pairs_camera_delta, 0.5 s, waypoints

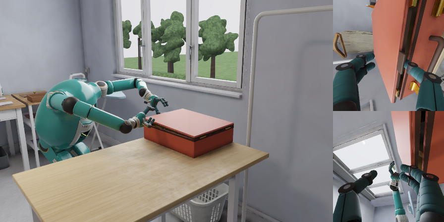R -85 22 1652, 56 -27 78, -15 89 42, 50, tips 0 -34 145, 12 33 146, -12 33 147. L -17 -10 1899, 64 54 -55, -25 82 51, 60, tips 0 39 145, 12 -38 147, -12 -38 147. Base. Camera 624, -1 -97 -25

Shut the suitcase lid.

R: position x=+0 y=+0 z=+0 grip=+1 thumb thumb_x=+0 thumb_y=+0 thumb_z=+0 index index_x=+0 index_y=+0 index_z=+0 middle middle_x=+0 middle_y=+0 middle_z=+0 | L: position x=+0 y=+9 z=+2 rotation rx=+0.3 ry=-0.1 rz=+0.5 grip=-3 thumb thumb_x=+0 thumb_y=-3 thumb_z=+0 index index_x=+0 index_y=+0 index_z=+0 middle middle_x=+0 middle_y=+0 middle_z=+0 | base forward=+0 left=+0 turn_left=+0.0
